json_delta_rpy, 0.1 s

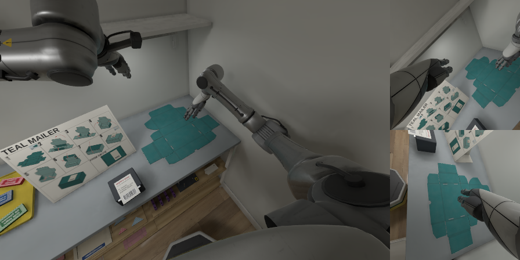R 660 -262 194, -16 -34 -93, 38 84 -37, 38, tips 30 105 101, 29 152 108, 5 166 110, -19 157 105. L 560 50 475, 0 0 -100, -100 0 0, 39, tips 30 -104 102, 29 -153 108, 5 -164 112, -18 -152 110. Base. Head -19 48. Camera 132 -26 722, 64 -22 -74, -32 -95 0

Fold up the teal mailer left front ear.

{"right": {"position": {"x": 1.1, "y": -0.4, "z": -1.0}}, "left": {"position": {"x": -0.5, "y": 0.0, "z": -1.8}, "rotation": {"roll": 0.0, "pitch": 0.0, "yaw": -0.5}, "grip": 0.36, "index": {"index_x": -0.2, "index_y": 2.3, "index_z": 2.0}}}
